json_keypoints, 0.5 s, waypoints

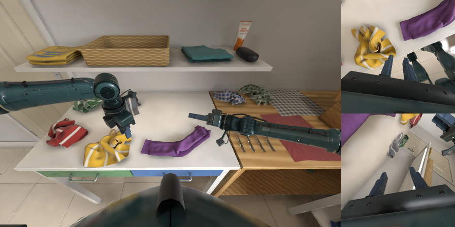R 510 -108 981, 48 85 -21, -56 48 67, 59. L 411 178 985, 0 0 -100, -63 -78 -1, 26. Base. Head 0 43. Camera 112 0 1370, 73 0 -68, 0 -100 0
{"right": {"points": [452.5, -209.9, 1006.5, 531.9, -126.6, 954.7, 487.9, -88.8, 1007.6]}, "left": {"points": [411.2, 177.9, 1105.3, 397.0, 160.7, 985.2, 425.9, 196.3, 985.5]}, "base": [0.0, 0.0, 0.000], "head": [0.000, 0.750]}

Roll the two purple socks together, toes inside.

{"right": {"points": [455.3, -213.0, 998.3, 525.5, -125.4, 940.5, 526.2, -110.4, 1017.6]}, "left": {"points": [411.2, 177.7, 1105.0, 396.9, 160.5, 984.9, 425.8, 196.1, 985.1]}, "base": [-0.1, -0.1, 0.000], "head": [0.002, 0.748]}
